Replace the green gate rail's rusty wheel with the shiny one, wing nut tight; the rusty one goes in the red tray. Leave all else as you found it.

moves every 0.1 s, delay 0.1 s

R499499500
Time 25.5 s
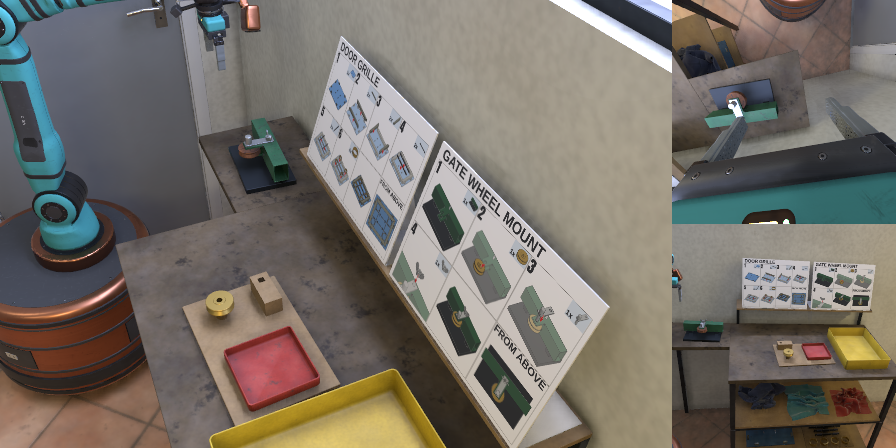C540 R421714673500600500460500592110

B500496500
B501486500
R499499499 B502471500
B503457500
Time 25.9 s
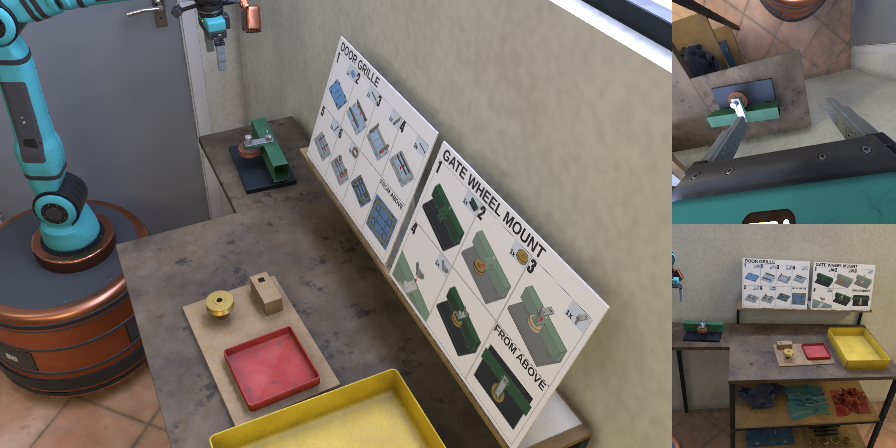C540 R422714670500600500460500592110

B504446501
B505439501
B505436501
B505437500
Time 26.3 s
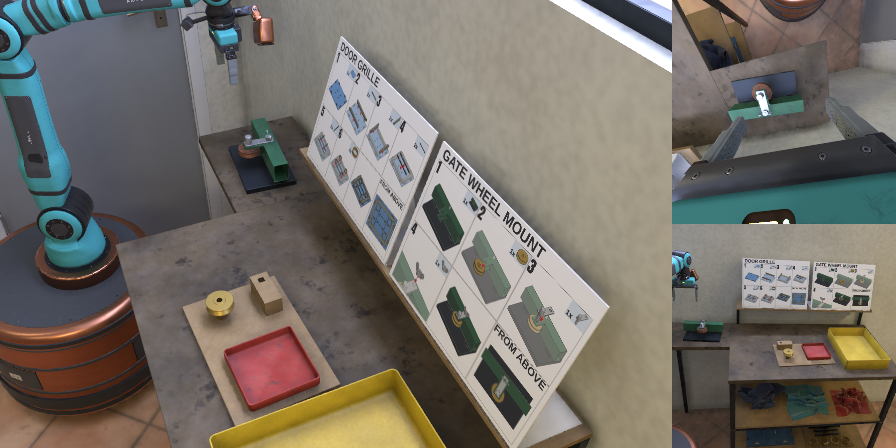C540 R433714650500600500460500592110

B504442500
B503451500
B502463500
B502477500
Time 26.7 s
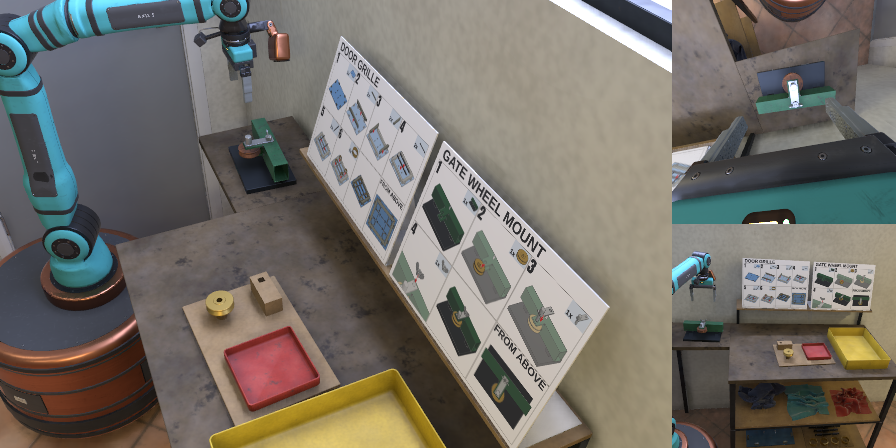C540 R443714630500600500460500592110

hold
hold
hold
hold
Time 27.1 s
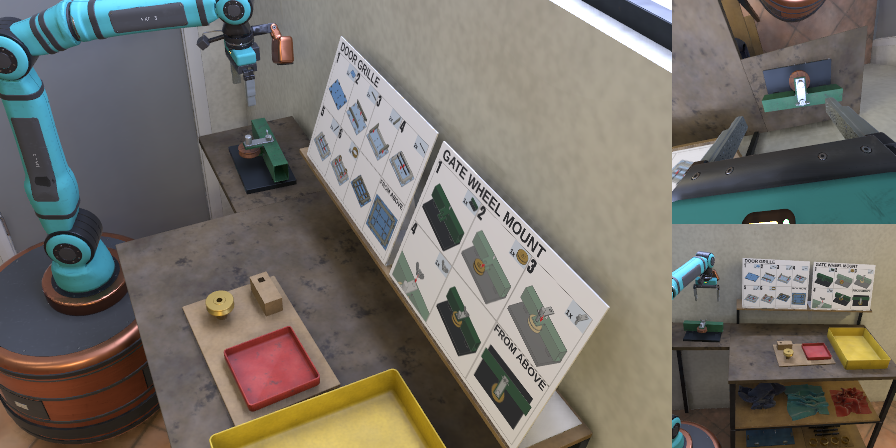C540 R445714628500600500460500592110

hold
hold
hold
R498507503500509500500
R498517506500519500500
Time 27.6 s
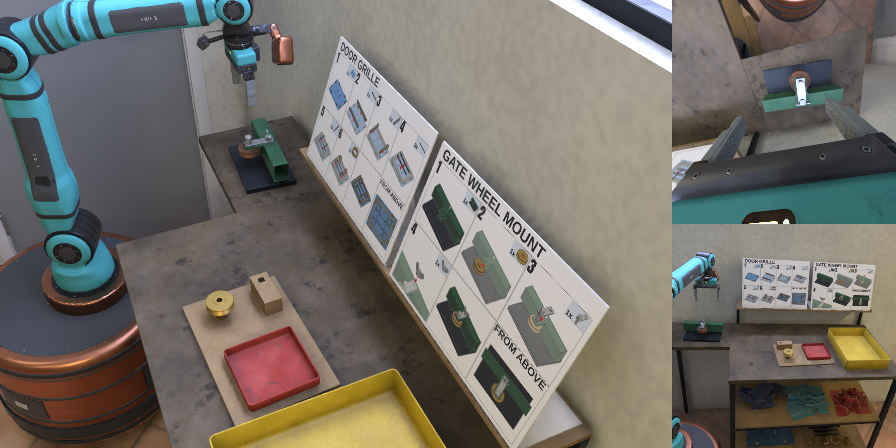C540 R445714627500600500460500592110

R498532510500534500500
R497544514500546499460
R496553517500555499460
R496557518500559500460
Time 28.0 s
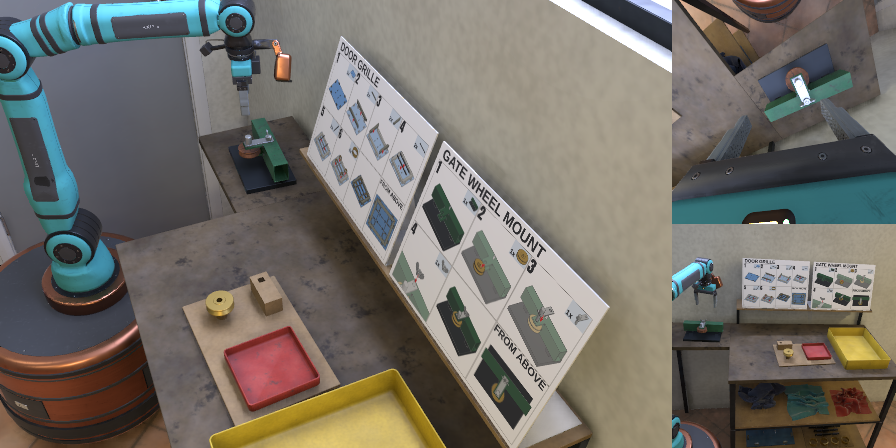C540 R444725630500600500497500600087

R496557518500560500462
R497555517500558500500
R497546515500549499500
R497535512500538499500
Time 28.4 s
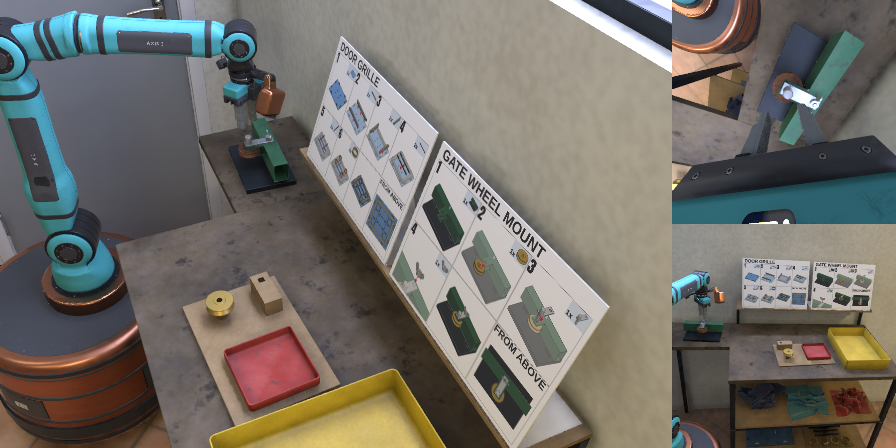C540 R444744636500600500558500581038

R498521507500523500500
R498510504500512500500
hold
hold
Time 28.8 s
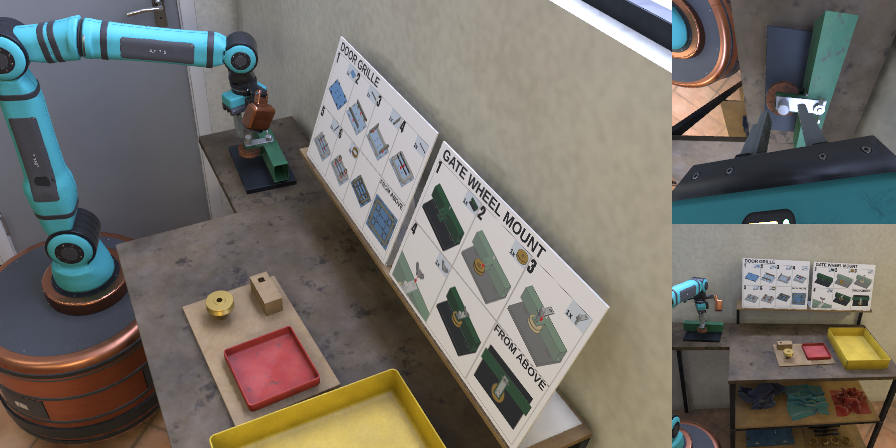C540 R443751639500600500578500562038

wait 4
R498498500
hold
hold
R499500499
R499503499
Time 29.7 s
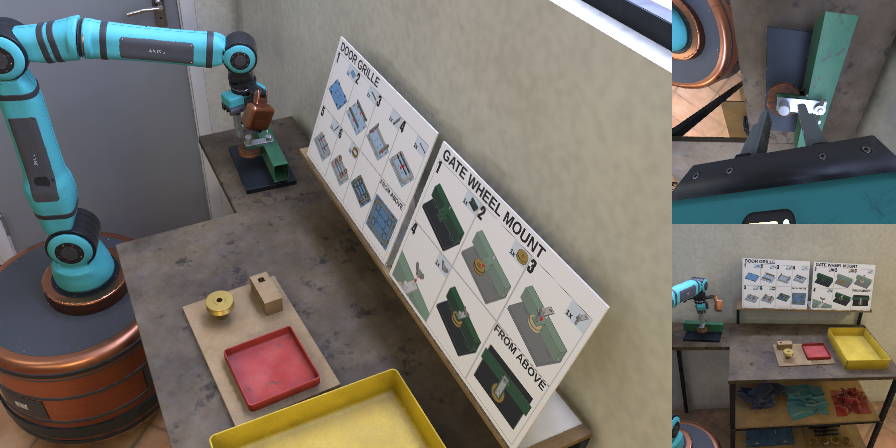C540 R443751639500600500578500562038

R499507499
R498510500
R499513500
R499513500
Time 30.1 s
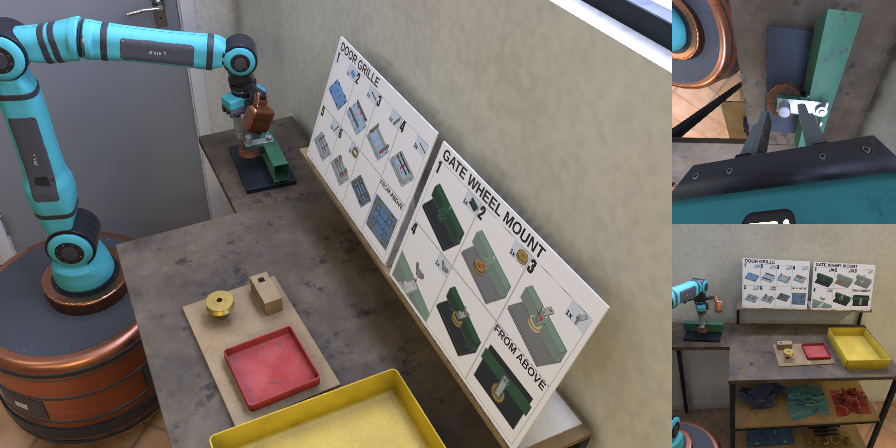C540 R443753638500600500578500562038

R499511500
R499507500
hold
hold
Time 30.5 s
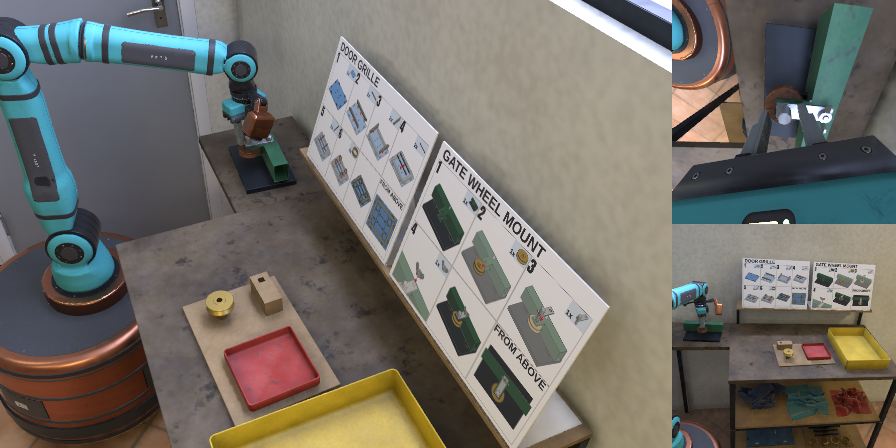C540 R443757638500600500578500562038

hold
R499499500500500500462
hold
hold
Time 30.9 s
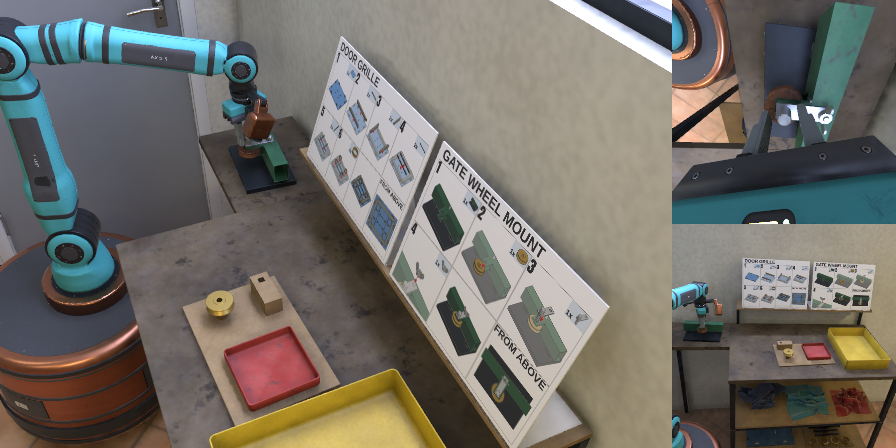C540 R443757638500600500578500562026

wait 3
R490499496
R483499493
R475499489
R470499487
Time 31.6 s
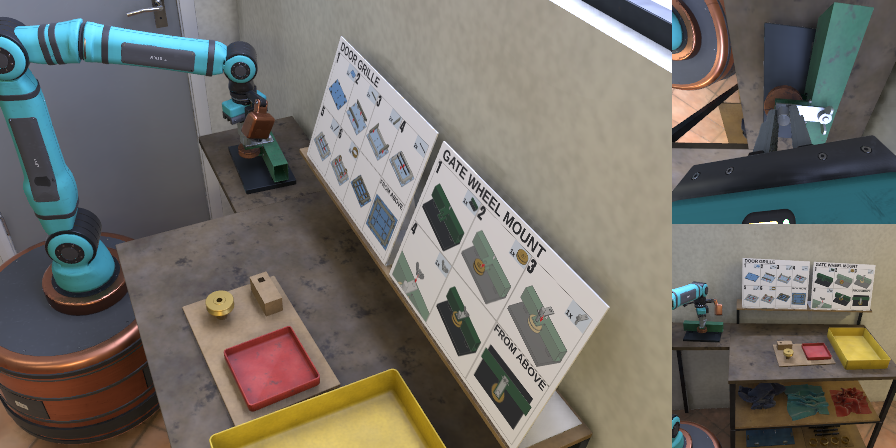C540 R442757638501600501578499562017

R475499490
hold
hold
hold
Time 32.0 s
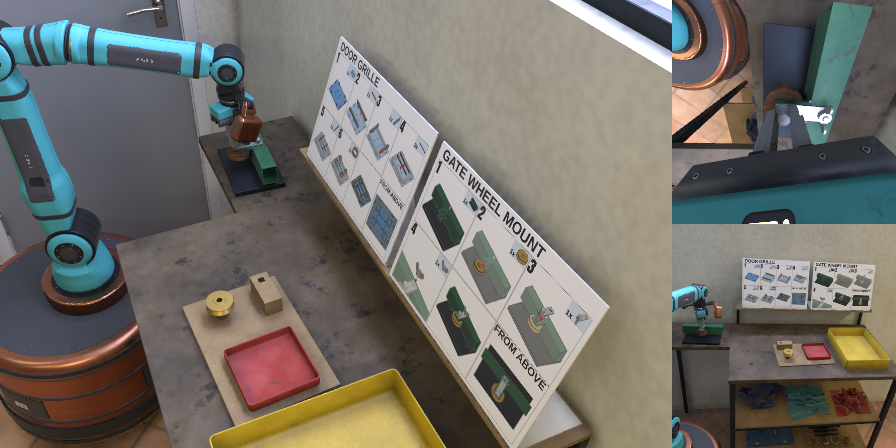C540 R435757635501600500578499562017

R496499498500500501521
hold
hold
hold
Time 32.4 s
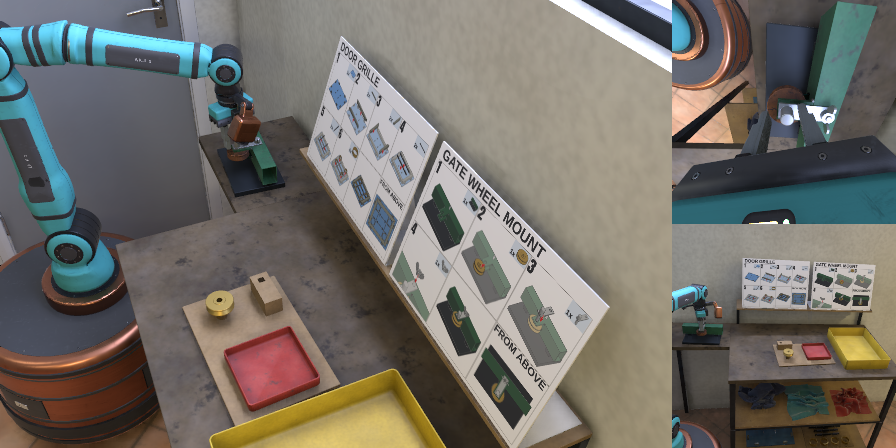C540 R434757635500600500578500562038

R500498501
R501490501
R503480502
R510473504
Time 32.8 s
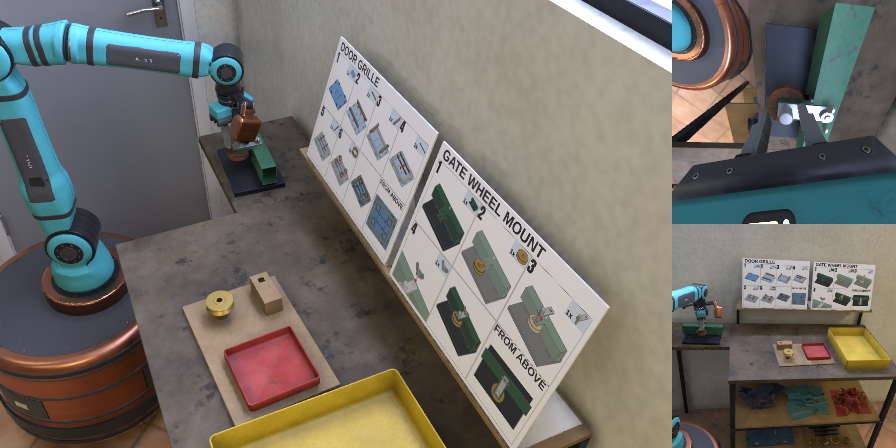C540 R435756635500600500578500562038

R517472506
R525478509
R529487511500501500503
R528500511
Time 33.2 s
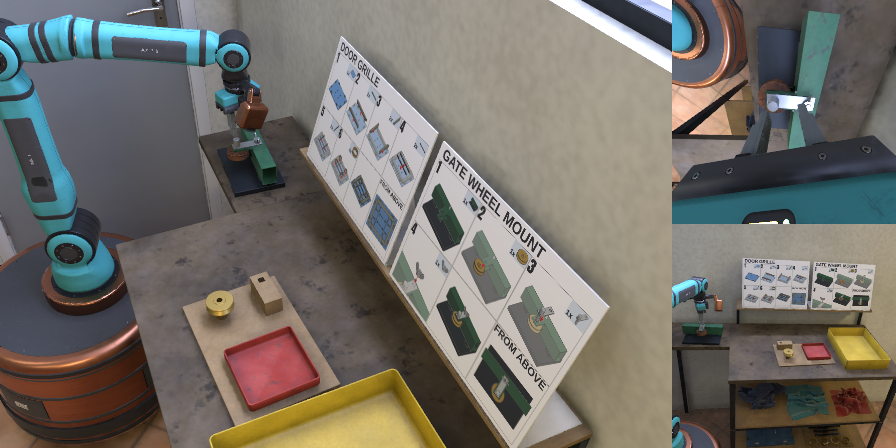C540 R441748637500600500578500562038

R523509509
R514510506
R507506503
hold
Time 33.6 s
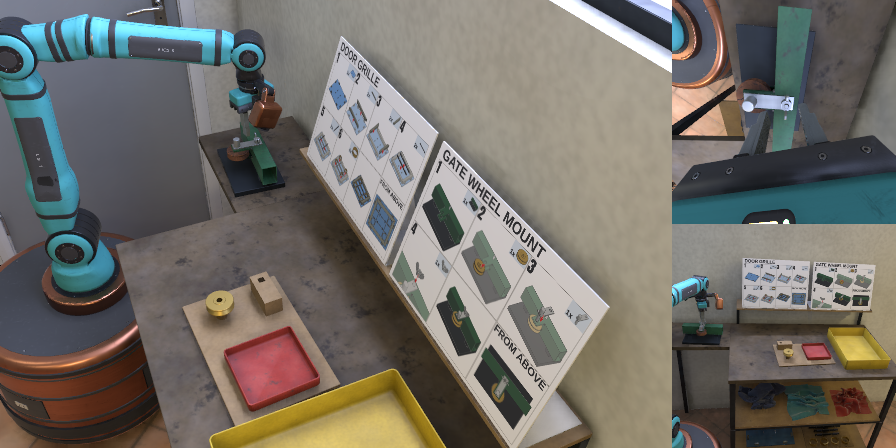C540 R448750640500600500579500562041

hold
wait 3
R499501500
R499503500
R499507500
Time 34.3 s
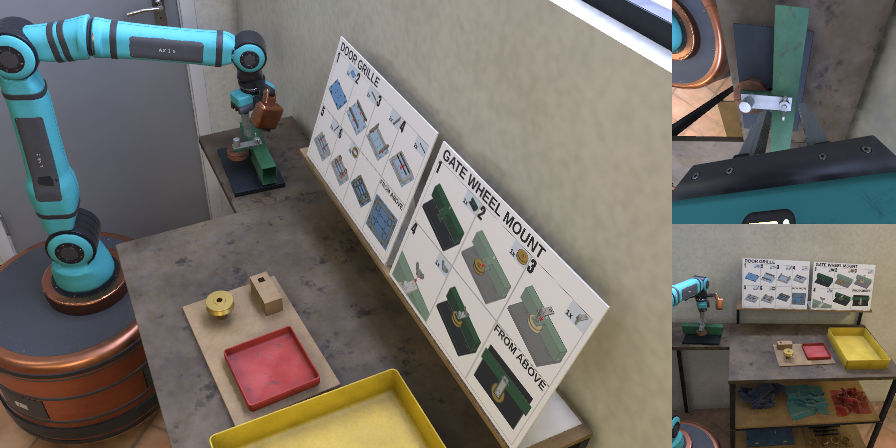C540 R449751640500600500579500562041

R499511500
R499514500
R499515500
R499512500
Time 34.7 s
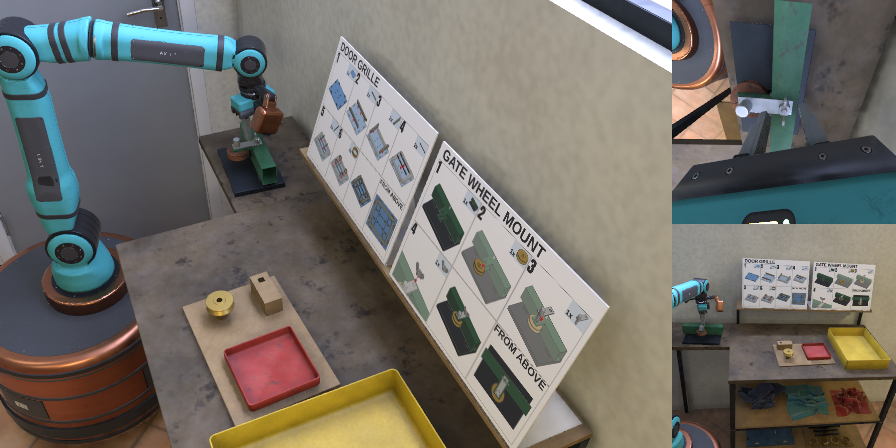C540 R449755640500600500579500562041

R499508500
hold
hold
hold
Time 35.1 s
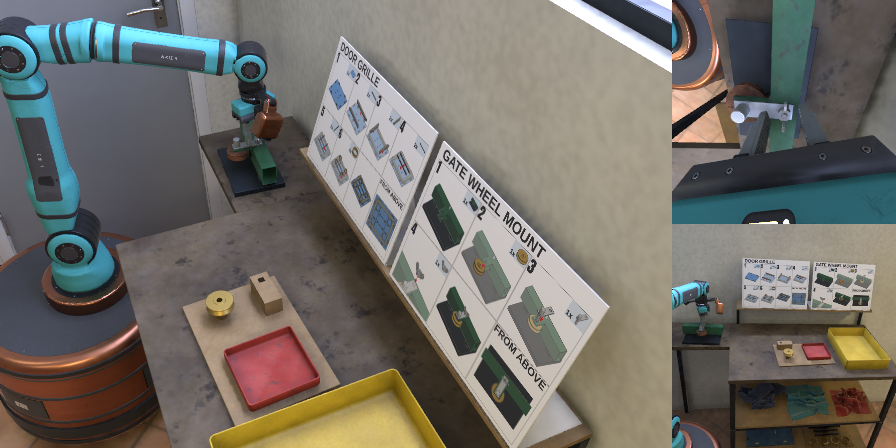C540 R449758640500600500579500562041

R499499500500500500460
hold
hold
hold
hold
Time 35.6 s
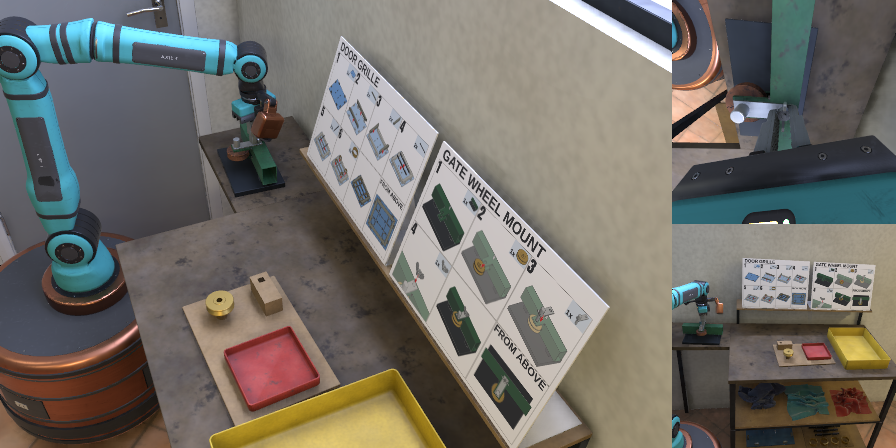C540 R449758640500600500579500562015

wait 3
R498498500500480499500
R498498500500460499500
R498498500500443500500
R498498500500436500500
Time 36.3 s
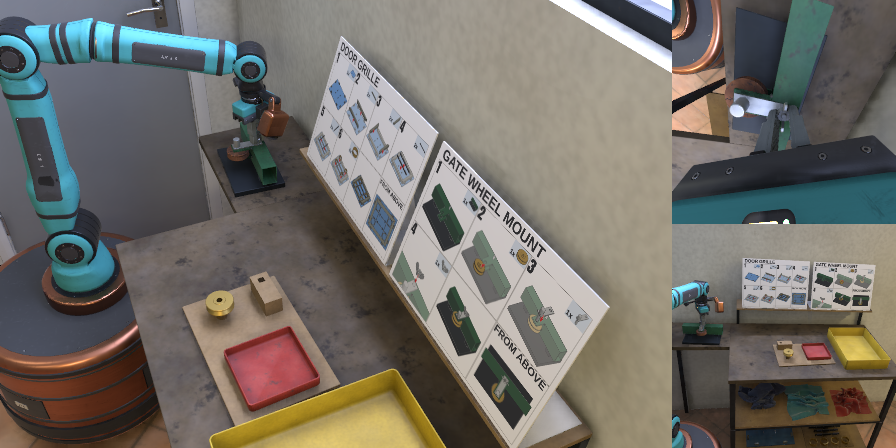C540 R449758640500600500562500579015

R498498500500435500500
R498498500500434500500
R498498500500434500500
R498498499500434500500
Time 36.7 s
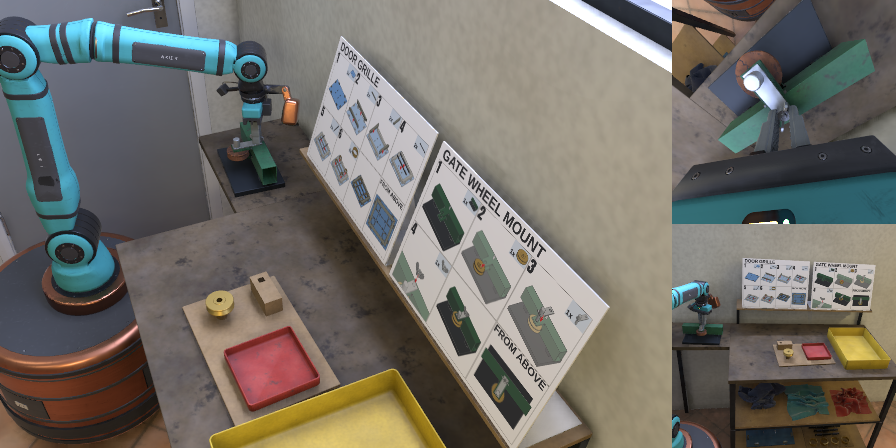C540 R449758640500600500485500599015

R498498499500435500500
R498498499500438500535
R498498499500455500500
R499498500500474500500
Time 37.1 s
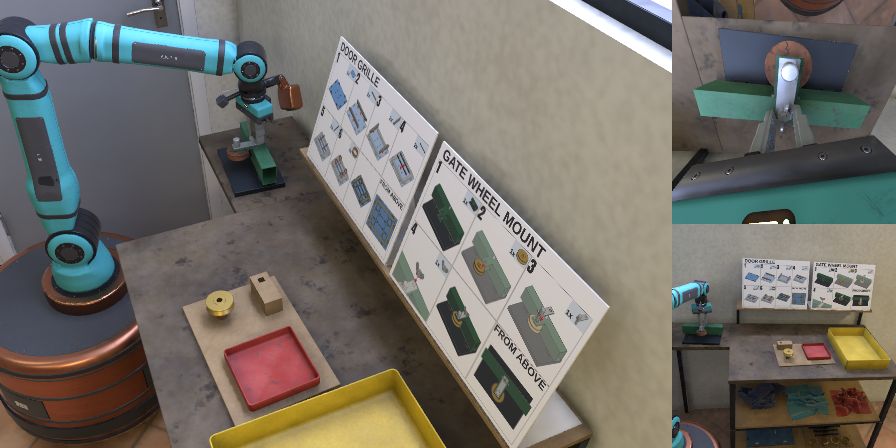C540 R448757640500600500426500568045

hold
hold
R499499500
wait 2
R493495505500507500500
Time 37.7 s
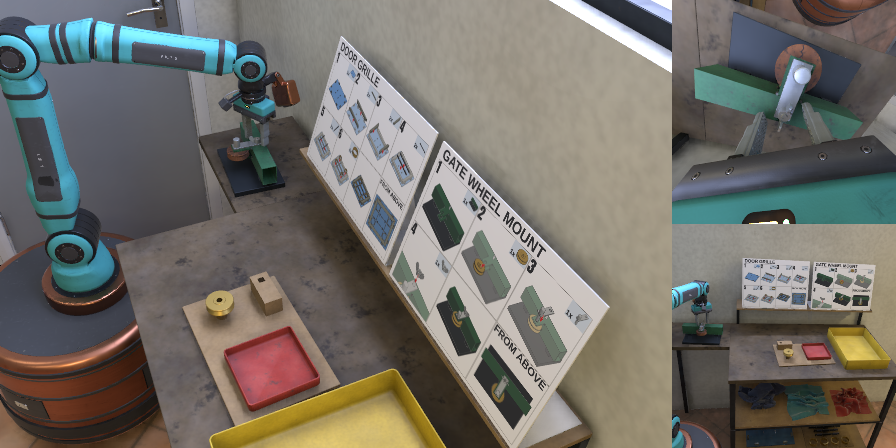C540 R449757640500600500421500561050

R490491512500513500500
R496491524500518500500
R505494532500520500500
R501498531500521500500
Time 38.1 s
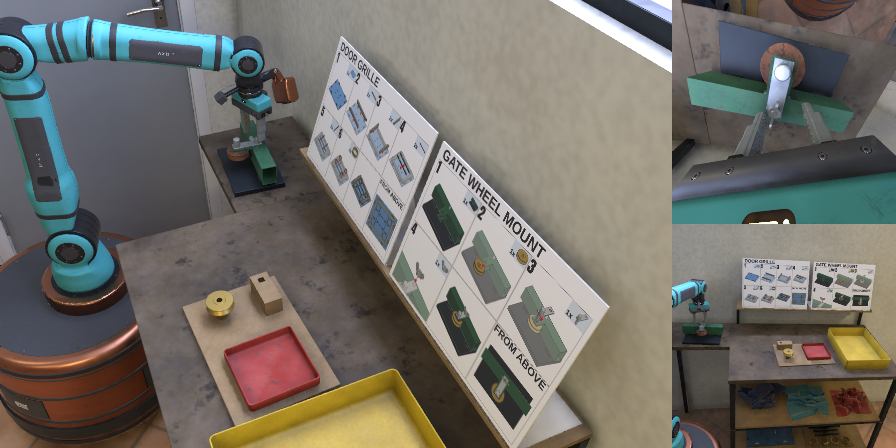C540 R447755645500600500432500573050

R489499524500521500500
R474498508500521500500
R469497494500521500500
R478498480500521500500
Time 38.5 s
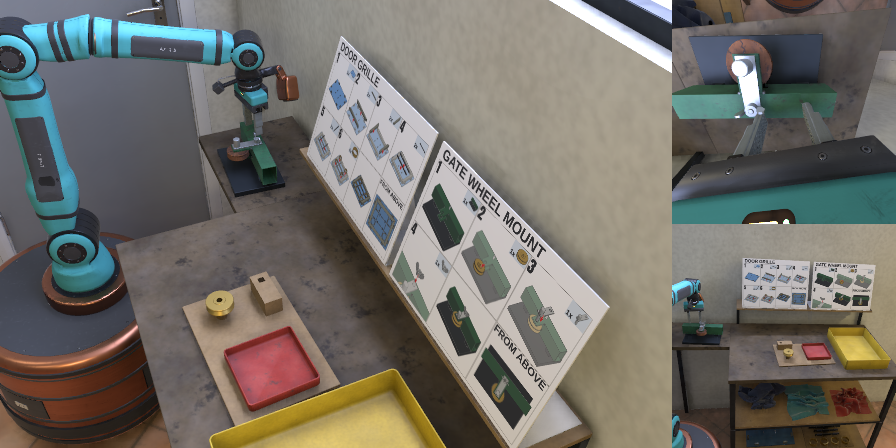C540 R444755651500600500448500586050

R492498473500521500500
R513499475500521500500
R529499483500521500500
R538499497500522500500
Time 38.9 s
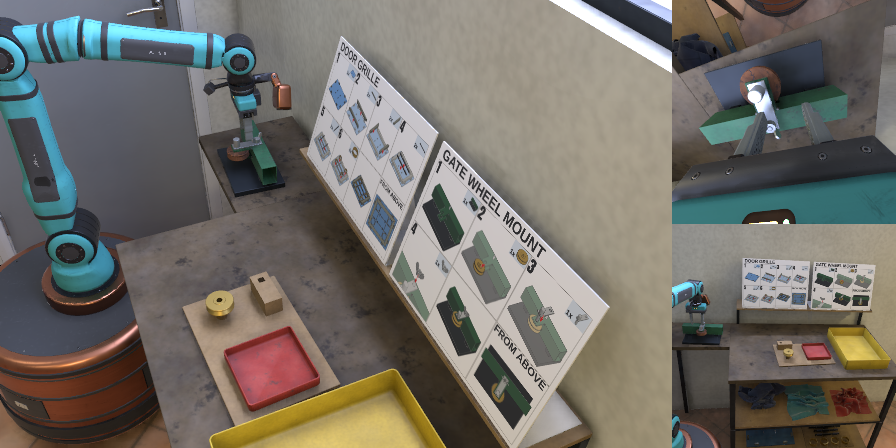C540 R442755644500600500470500595049

R539499510500521500500
R527499523500521500500
R511499529500520499500
R490498526500521499500
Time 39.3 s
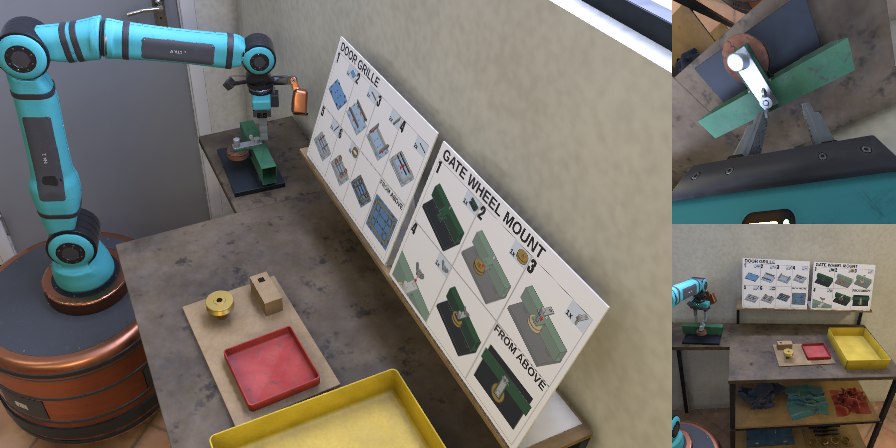C540 R454755647499600500493500600051

R475498518500521499500
R469498503500521500500
R472498489500521500500
R487499476500521500500
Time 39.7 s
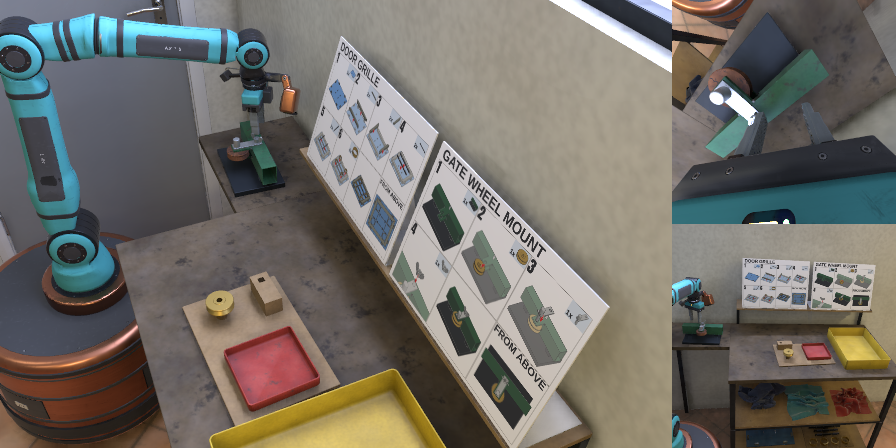C540 R447755651500600500517500599050

R505499469500521500500
R523499471500521500500
R535499479500521500500
R537499495500521500500
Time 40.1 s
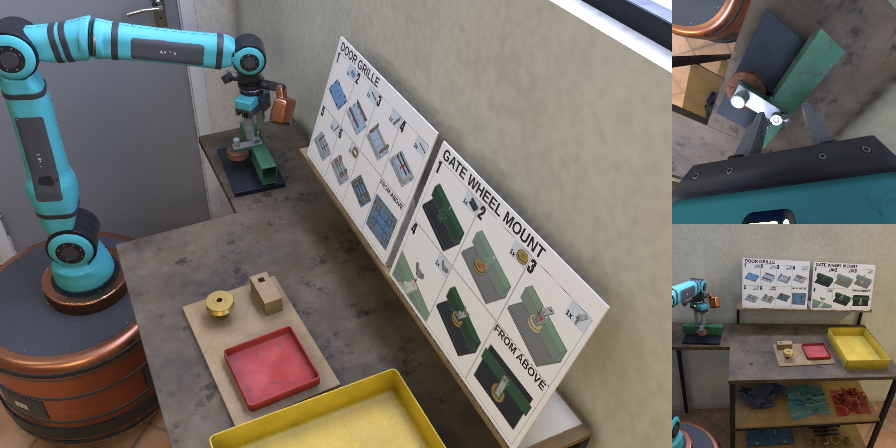C540 R451755642500600500542500591050

R532499510500521500500
R515499523500521500500
R498498529500521500500
R481498524500521499500
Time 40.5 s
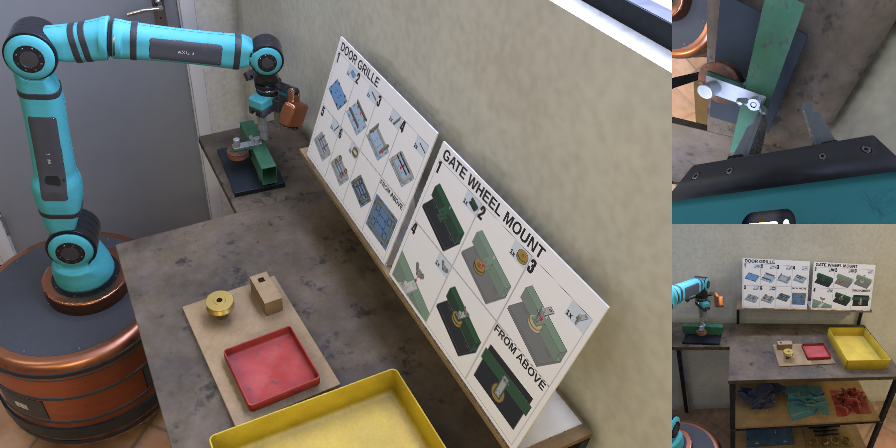C540 R458755647500600500562500578050

R471497514500520499500
R471498496500521500500
R479498479500521500500
R495499466500521501500
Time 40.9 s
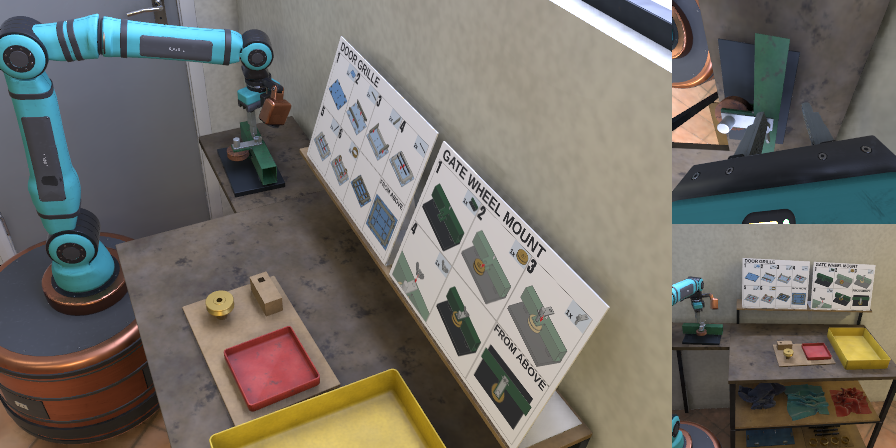C540 R450755648501600500579499562049

R510499461500521501500
R524499468500521501500
R531499480500521500500
R529499500499521500500
